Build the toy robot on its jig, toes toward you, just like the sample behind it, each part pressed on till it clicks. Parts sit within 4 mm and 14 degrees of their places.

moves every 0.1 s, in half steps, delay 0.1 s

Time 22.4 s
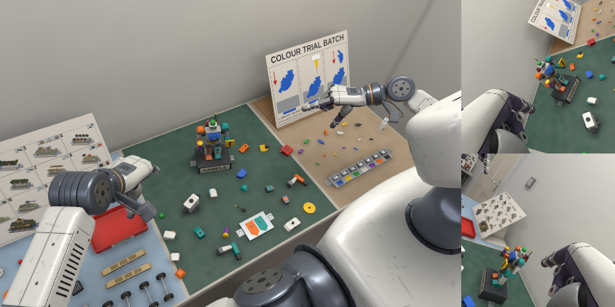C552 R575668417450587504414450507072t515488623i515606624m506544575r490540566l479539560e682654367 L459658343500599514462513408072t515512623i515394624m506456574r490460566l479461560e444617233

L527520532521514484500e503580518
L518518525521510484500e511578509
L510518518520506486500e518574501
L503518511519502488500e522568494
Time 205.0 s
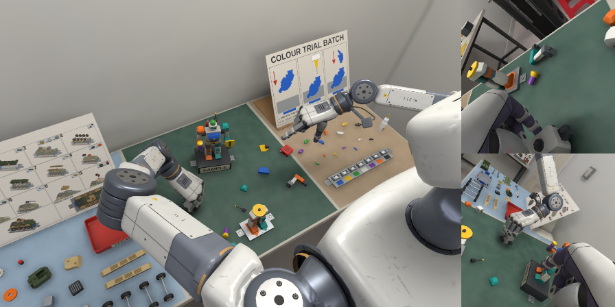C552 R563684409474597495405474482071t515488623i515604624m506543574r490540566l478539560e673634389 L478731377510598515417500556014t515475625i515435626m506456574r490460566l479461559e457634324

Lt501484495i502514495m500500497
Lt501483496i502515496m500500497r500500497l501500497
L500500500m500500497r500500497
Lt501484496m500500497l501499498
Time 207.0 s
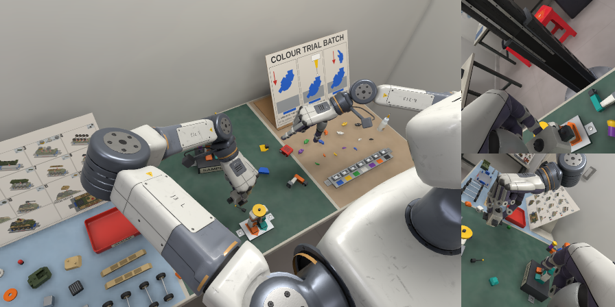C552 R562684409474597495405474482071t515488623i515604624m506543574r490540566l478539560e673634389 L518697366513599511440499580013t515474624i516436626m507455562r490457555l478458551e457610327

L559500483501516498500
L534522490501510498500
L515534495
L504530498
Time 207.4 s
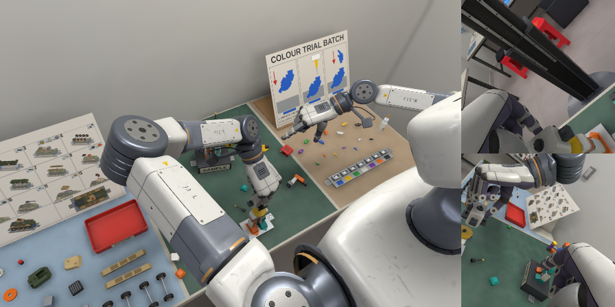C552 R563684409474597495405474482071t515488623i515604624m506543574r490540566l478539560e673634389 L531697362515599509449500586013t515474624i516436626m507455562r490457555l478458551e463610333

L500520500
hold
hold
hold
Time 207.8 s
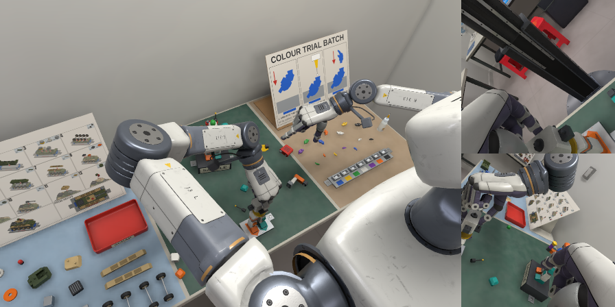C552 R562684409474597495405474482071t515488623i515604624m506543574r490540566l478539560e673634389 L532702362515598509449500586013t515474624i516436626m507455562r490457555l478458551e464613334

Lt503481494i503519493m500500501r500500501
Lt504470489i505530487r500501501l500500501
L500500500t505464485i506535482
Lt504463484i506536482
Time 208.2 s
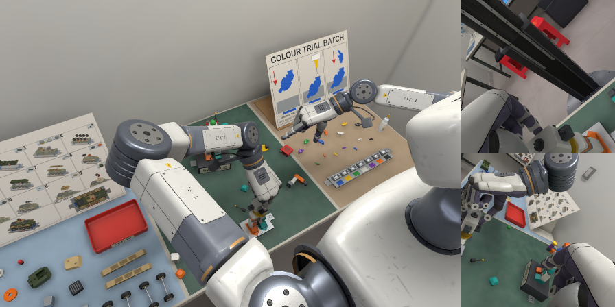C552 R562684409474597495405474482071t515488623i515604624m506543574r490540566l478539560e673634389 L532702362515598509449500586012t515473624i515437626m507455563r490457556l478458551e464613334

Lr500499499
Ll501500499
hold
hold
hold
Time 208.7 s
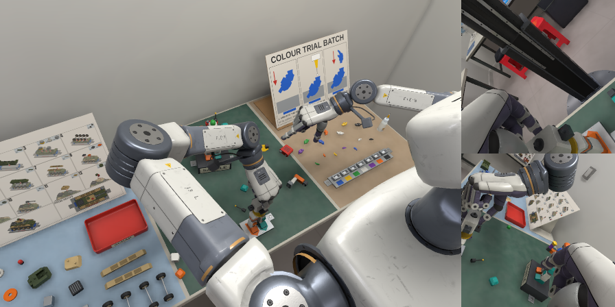C552 R563684409474597495405474482071t515488623i515604624m506543574r490540566l478539560e673634389 L532702362515598509449500586012t515473624i516437626m507455563r490457556l478458551e464613334

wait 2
L501502498498500499500
L502506497495500497500
L501506498e508502507
L500504500e506498506
L500504500
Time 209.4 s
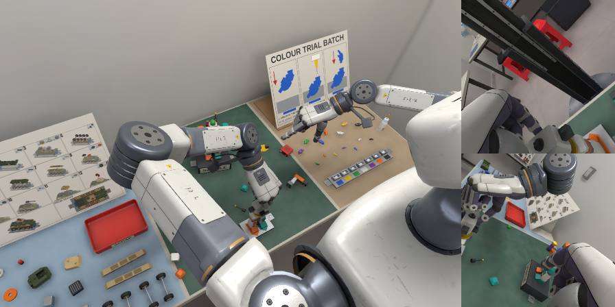C552 R562684409474597495405474482071t515488623i515604624m506543574r490540566l478539560e673634389 L532703362516598506449503586012t515473624i516437626m507455563r490457556l478458551e465614335

L500506500
L500508500
L500506500
hold
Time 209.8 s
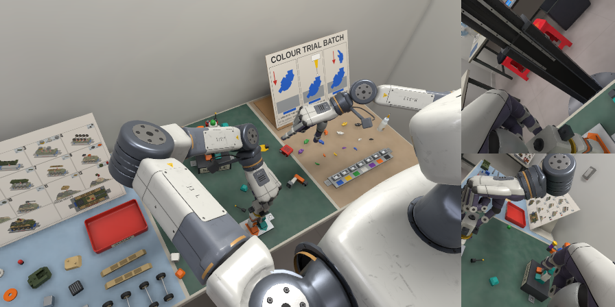C552 R563684409474597495405474483071t515488623i515604624m506543574r490540566l478539560e673633389 L532704362516598507449503586012t515473624i516437626m507455563r490457556l478458551e465614335

hold
hold
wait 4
L500506500
L500510500
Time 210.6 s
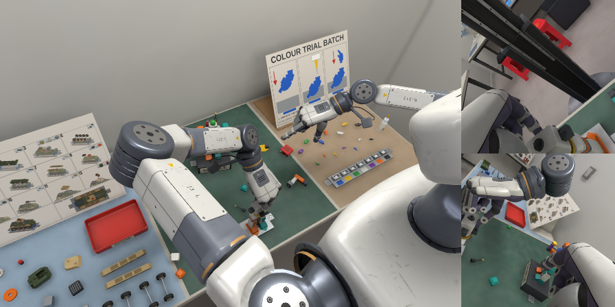C552 R563684409474597495405474482071t515488623i515604624m506543574r490540566l478539560e673633389 L532704362516598507449503586012t515473624i516437626m507455563r490457556l478458551e465614335

L500514500
L500518500500498500500
hold
L498514499
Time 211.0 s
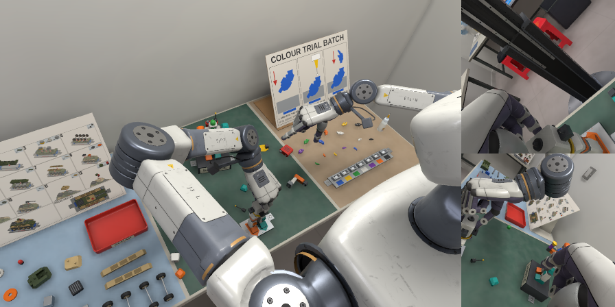C552 R563683409474597495405474482071t515488623i515604624m506543574r490540566l478539560e673633389 L532705362516598507448502586012t515472624i516437626m507455563r490457556l478458551e465615335

L498508499499502502500
L500500500
L500496500
L500494500
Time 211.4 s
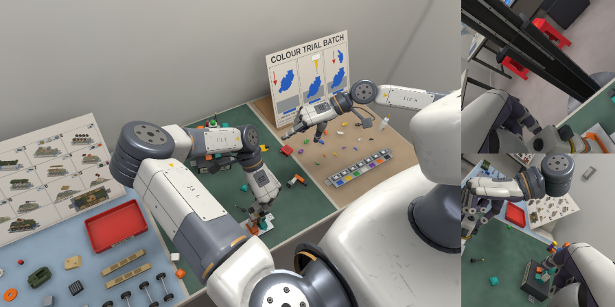C552 R563684409474597495405474482071t515488623i515604624m506543574r490540566l478539560e673633389 L532704362516599507449502586012t515473624i516437626m507455563r490457556l478458551e465615335

hold
hold
hold
hold
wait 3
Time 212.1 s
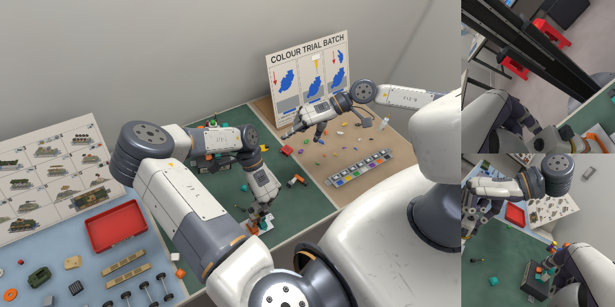C552 R562684409474597495405474482071t515488623i515604624m506543574r490540566l478539560e673633389 L532704362516599507449502586012t515473624i516437626m507455563r490457556l478458551e465614335

hold
L500498500t502472490i504529488
L500500500t500490498i501510497
Lt500501500i499499500
Lt500503500i499497500
Lt500504500i500495500
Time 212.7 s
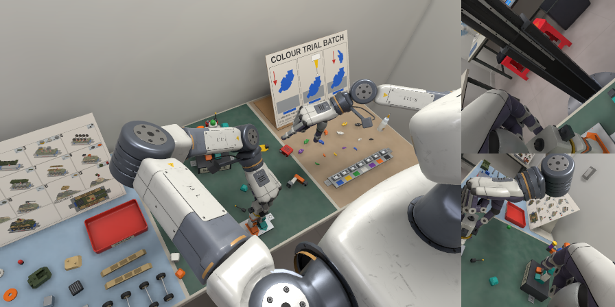C552 R563684409474597495405474482071t515488623i515604624m506543574r490540566l478539560e673633389 L532704362516599507449502586014t515474624i516435626m507455563r490457556l478458551e465615335

Lt500510500i500488499m500501505r500502504l500501503
Lt500508500i499490499m500500506
Lt500504500i499495499m500500506r500502507l501502506
Lm500500505r500500504l500501503
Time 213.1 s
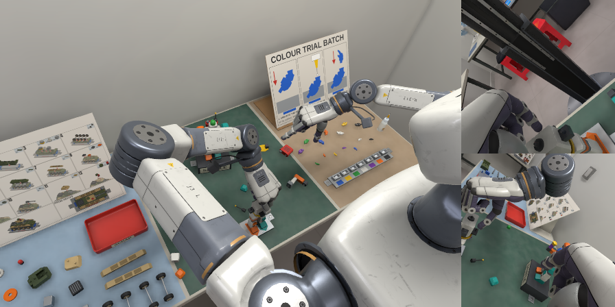C552 R563684409474597495405474482071t515488623i515604624m506543574r490540566l478539560e673633389 L532704362516599507449502586027t515482624i516425626m507456567r490458559l478459553e465614335

Lt500499500m500501505r500500504
Lt500499500l500500502
Lr500500502
Lr500500502
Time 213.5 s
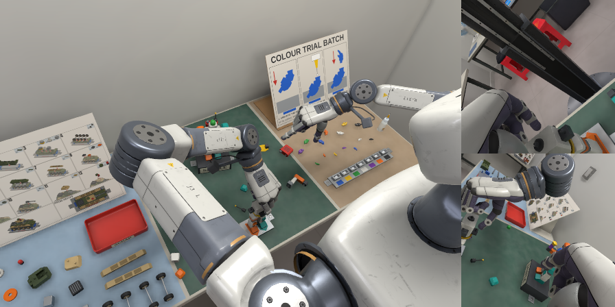C552 R562684409474597495405474482071t515488623i515604624m506543574r490540566l478539560e673633389 L532704362516599507449502586027t515482624i515424625m507456574r490459564l478461557e465614335

Lr500501501l500500502
Lr500501501
hold
hold
Ll501500500
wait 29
R497510501505498515500t500514501i500491501 L498488499
R493520500510496529500t500517501i500488501 L497474498
R493528500514500536500t500514501i500489500 L495456497
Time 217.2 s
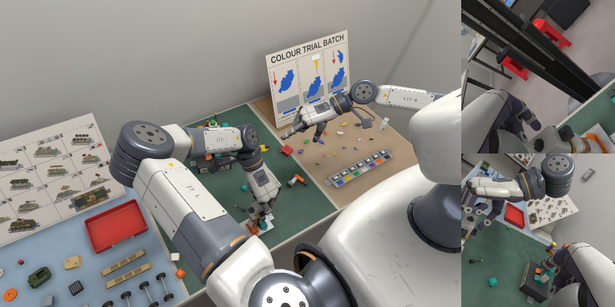C552 R562684409471596496406471481066t515491624i515601625m506543574r490540566l478539560e673633389 L532704362516599507449502586027t515482624i515424625m507456574r490460566l479461559e465614335

R492530502515504537500 L491444495498498499500
R487536502517508534500t500504500i500504499 L483448493496484500500
R483540501519512530500t500509500i500498501m500500499r500500499l501500499 L474460489496472500500
R479544499521518527500t500502500i500495500m500501500r500500501l501500500 L467476485494466499500
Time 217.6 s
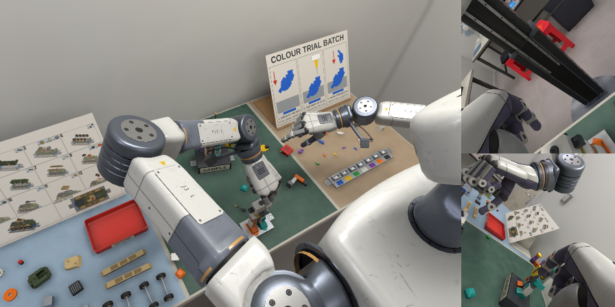C552 R559690410447585507416450479047t515505625i515591625m506543574r490540566l478539560e676640383 L530693361515599506445503583027t515482624i515424625m507456574r490460566l479461559e461608331

R477546500523522523500t500502500i500494500r501500500 L465490484494462499500
R477548500524526514500t500506500i500491500m500500498r500501498l500501498 L465502484494462499500
R477548500523530504500t500501500i500499500m500499500r500501500l500501500 L465506484492464498500
R474546501523532497500t500497500i500501500m500500501r500500501l500500501 L464508483492464498500
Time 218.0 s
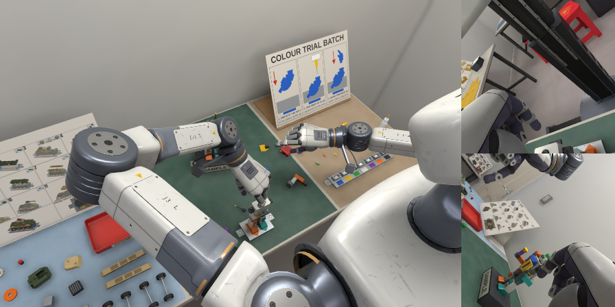C552 R554699411437572529422440482039t515510625i515585626m506544574r490540565l479539559e675657373 L522690358515599506425507566027t515482624i515424625m507456574r490460566l479461559e452605321

R472544500521532492500 L461510484494462499500
R472540500519530483500 L461512484495462497500
R472538500518528478500 L461512484495464497500
R476536502514524473500 L462514482493464496500e474502445
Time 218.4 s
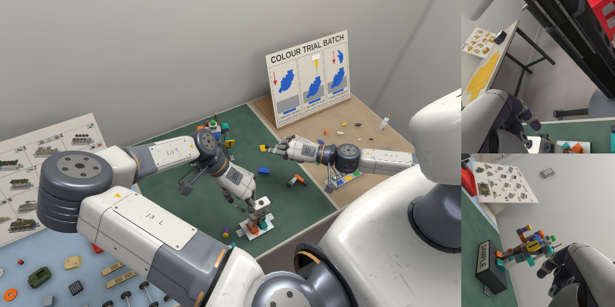C552 R549709412451570553416447493042t515508625i515586626m506544575r490540566l479539560e670666370 L514692354515599506410511542027t515482624i515424625m507456574r490460566l479461559e445606309

R478536501511520469500 L461514484493462496500e474506438
R480534502510518467500 L459516483496462495500e473520428
R479534499510516464500 L460516481496464495500e475526425
R480532502508512463500 L460514481496464495500
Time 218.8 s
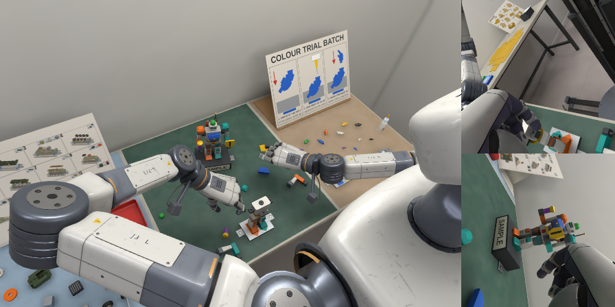C552 R545717413476572565406466502042t515508625i515586626m506544575r490540566l479539560e659667379 L506695350516599505402515515027t515482624i515424625m507456574r490460566l479461559e439609296

R483534501506508462500 L462516482496464495500
R486536501504506465500 L464516483497462494500e487524427
R488536500501506470500 L465516484499462495500e491526425
R493532500501504482500 L465516481499464495500e496520432
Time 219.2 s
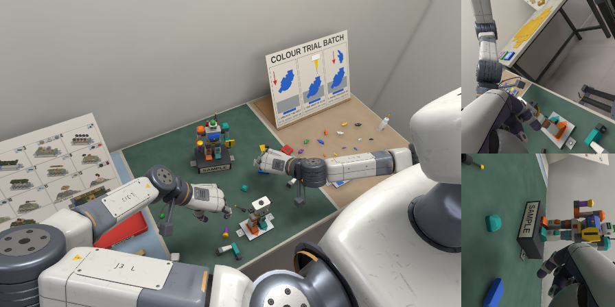C552 R542724413500572570401492508042t515508625i515586626m506544575r490540566l479539560e647670384 L498699347519598507403519487027t515482624i515424625m507456574r490460566l479461559e436613281

R497524501 L464514483499464495500e499512439
R500516500 L466514482497462494500e501508440
L471512485499464495500e503510444
L475512487499468495500
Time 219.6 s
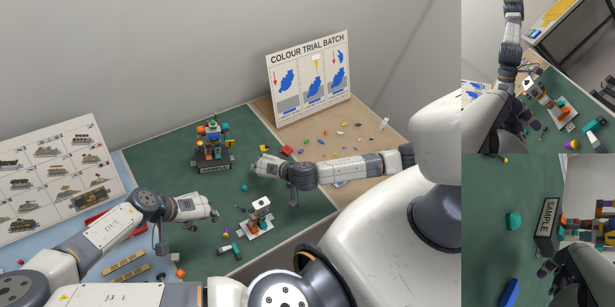C552 R541730414507571570400500510042t515508625i515586626m506544575r490540566l479539560e642673384 L490702343520597511411523461027t515482624i515424625m507456574r490460566l479461559e435616267

L480510491500472496500
L489504496499484497500
L497500498
R502500501 L500500500500500500500
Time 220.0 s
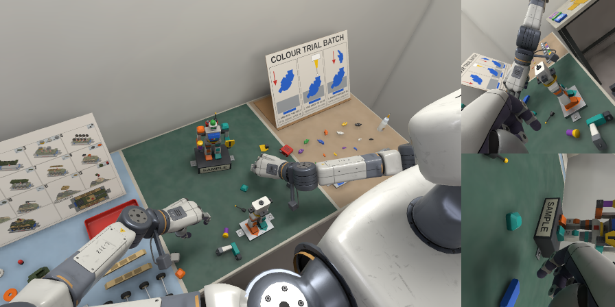C552 R541730413507571570400500510042t515508625i515586626m506544575r490540566l479539560e642673384 L486704341521597515421526444027t515482624i515424625m507456574r490460566l479461559e436618259

hold
R500504500t500504500i500497500
R500520500
R502536501497500501500t500504500i500497500
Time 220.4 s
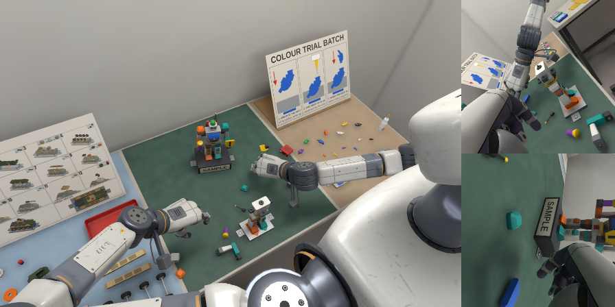C552 R542730414507571570400500510042t515508625i515585626m506544575r490540566l479539560e642673384 L486704341521597515421526444027t515482624i515424625m507456574r490460566l479461559e436618258

R502538501t500504500i500496500
R500530500i500496500e493506496
R498518499t500503500i500496500
R498510499t500503500i500495500
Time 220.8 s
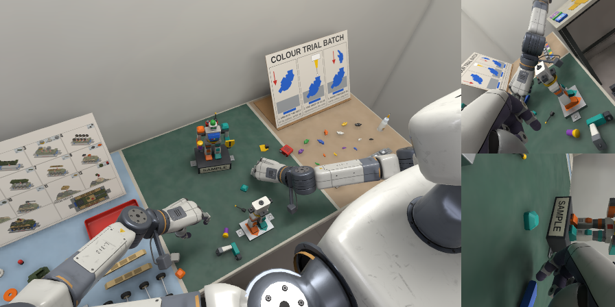C552 R542737414507572569400500510034t515513625i515580626m506544575r490540566l479539560e641675382 L486704341521597515421526444027t515482624i515424625m507456574r490460566l479461559e436618258

R500504500t500504500i500495500
Rt500504500i500494500
Rt501504500i500494500
Rt501504500i500494500
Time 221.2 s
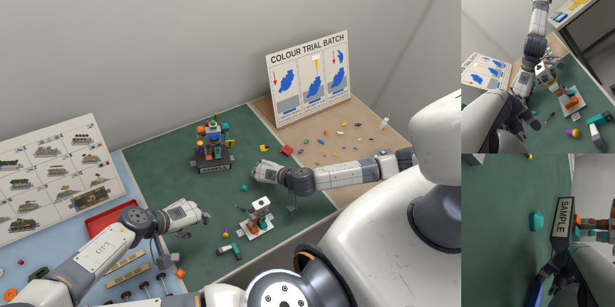C552 R542738414506572569400500510028t515517625i515575626m506544575r490540566l479539560e641675382 L486704341521597515421526444027t515482624i515424625m507456574r490460566l479461559e436618259

Rt500505500i500493500
Rt500501500i500497500
Rt501506499i501493498m500500499r500500499l500500499
Rt501510498i501489497m500500497r500500497l501500497
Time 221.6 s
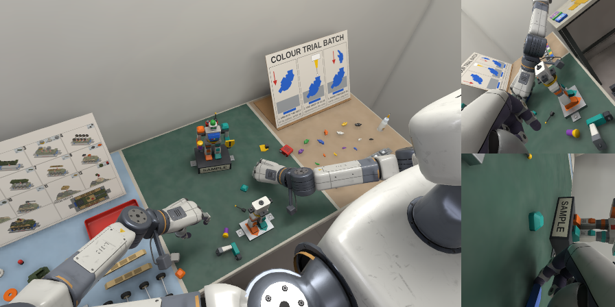C552 R542738414506572569400500510024t515518625i515571626m506544575r490540566l479539560e641675382 L486704341521597515421526444027t515482624i515424625m507456574r490460566l479461559e436618259

Rt501507499i501493498
Rm500500497r500500497l501500497
R500498500m500500497r500500497l500500497
R500488500m500500497
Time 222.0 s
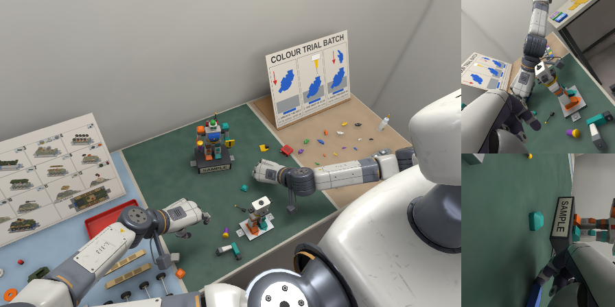C552 R542738414507572569400500510023t515519625i515570625m506544571r490540563l479539556e641675382 L486704341521597515421526444027t515482624i515424625m507456574r490460566l479461559e436618259

R500474500m500500497r500500497l500501498
R499458502493500500500
R501450503486502501500t500507499m500500497r499501498l500501499
R501460505476502502500t500508499l500501499
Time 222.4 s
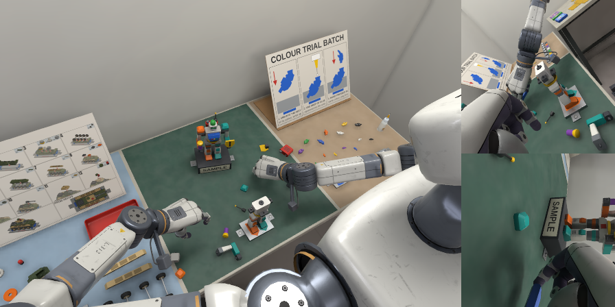C552 R542732414506574567400500510023t515519625i515570625m506544568r490540560l479540554e642673384 L486704341521597515421526444027t515482624i515424625m507456574r490460566l479461559e436618259

R500476507466500503500t500507499l500501499
R499486509460502504500t500508499m500500499r500501499
R499490509460502504500
R502496508460502504500t501507499r500501499l500500499
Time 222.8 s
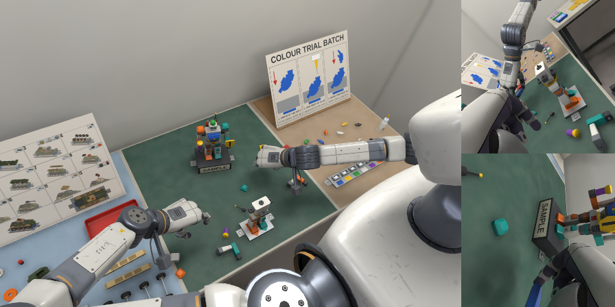C552 R542727414505588547401500511023t515519624i515570625m506544565r490541558l478541553e644666390 L486704341521597515421526444027t515482624i515424625m507456574r490460566l479461559e436618259

R502496508460502504500t501508499i500492499m500500499e500460528
R501498510460502504500t501507499i500494499r500501499
R501500510459502506500t501508499i501492499
R500502507459502506500t500507499i501494499m500501499
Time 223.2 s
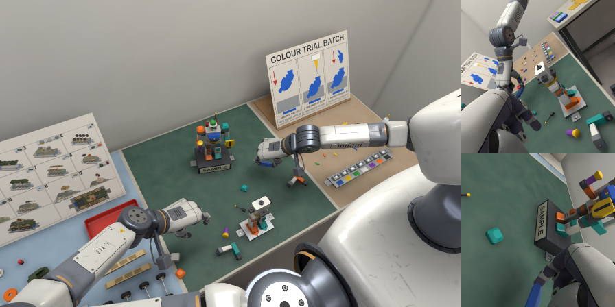C552 R542727415503598520401500512023t515519624i515570626m506544564r490542558l478541552e644658395 L486704341521597515421526444027t515482624i515424625m507456574r490460566l479461559e436618259

R502500508460502504500t500508498i501492498
R501500510460502504500t500507499i501493499r500500499 L500500500
R499504509459502506500m500500501
R500506507461502507500i501494499r500500501
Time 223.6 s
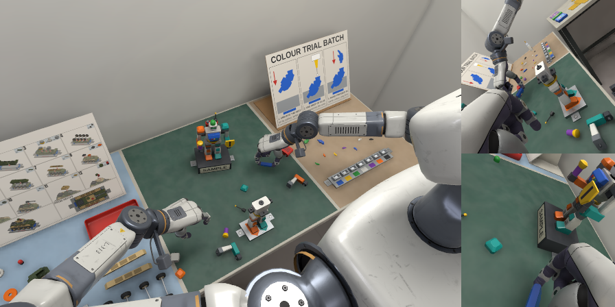C552 R542728416499600491401500514024t515519624i515570626m506545564r490542557l478541552e642654398 L486704341521597515421526444027t515482624i515424625m507456574r490460566l479461559e436618259

R500506507461502507500r500500501
R500506507459502506500
R500508507459502506500i501493498
R500510507462502505500
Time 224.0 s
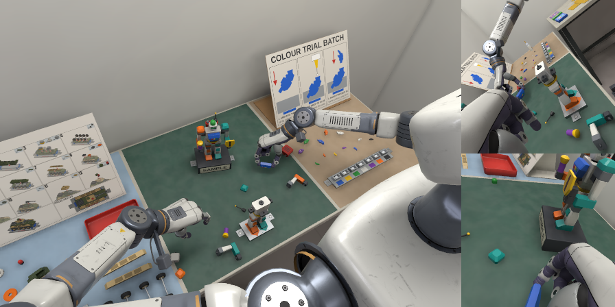C552 R542729417494592462401500515024t515519624i515570626m506545565r490542558l478541552e638657398 L486704341521597515421526444027t515482624i515424625m507456574r490460566l479461559e436618259

R500514507462502505500
R500522507466502506500t501508499
R501530505475502504500
R502530501486500501500t501507499i500494499
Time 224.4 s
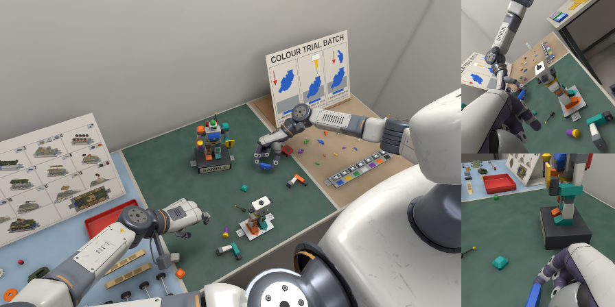C552 R542732418489579440401500517024t515519624i516570625m506545565r490542558l478541552e628663396 L486704341521597515421526444027t515482624i515424625m507456574r490460566l479461559e436618259

R500524500
R500514500500500500500
hold
hold
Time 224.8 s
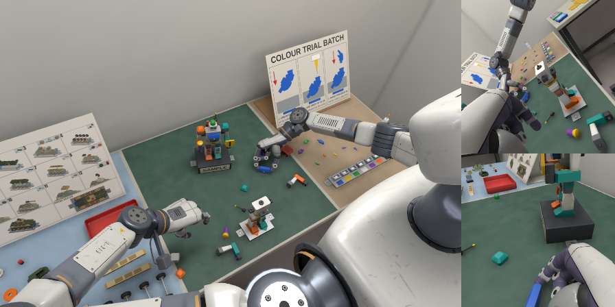C552 R542736417489576436401500516024t515519624i515570625m506545565r490542558l478541552e622666394 L486704341521597515421526444027t515482624i515424625m507456574r490460566l479461559e436618259

R500500500
Rt500505499i501495499
Rt500502500i500498500
Rt500499500i500501500
Rt500497500i500503500
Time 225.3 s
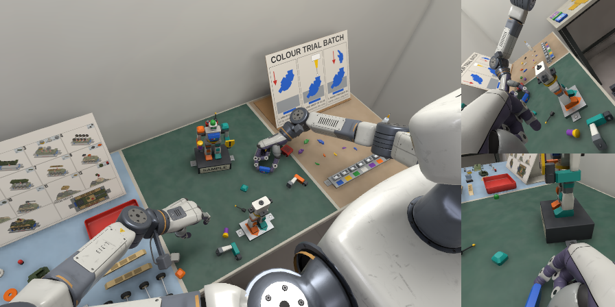C552 R542736417489576436401500516024t515519624i515570625m506545565r490542558l478541552e623666394 L486704341521597515421526444027t515482624i515424625m507456574r490460566l479461559e436618259

Rt500495500i500505500
Rt500491500i500512500m500499504r500498503l500499503
Rt500495500i500509500m500500506r500499505
Rm500500506
Rm500499505r500500503l500500502
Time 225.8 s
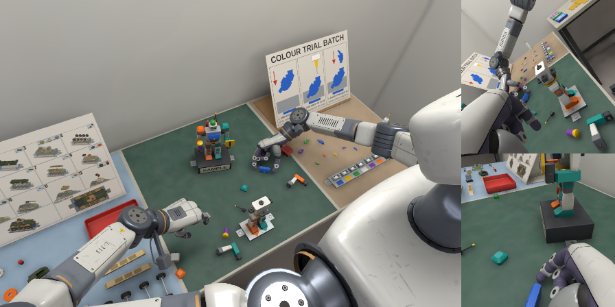C552 R542736417489576436401500516037t515511624i515581626m506544568r490541561l478540554e623666394 L486704341521597515421526444027t515482624i515424625m507456574r490460566l479461559e436618259

Rm500499504r500500502
Rr500500502l501500502
R500498500r500500502
Rl500500502
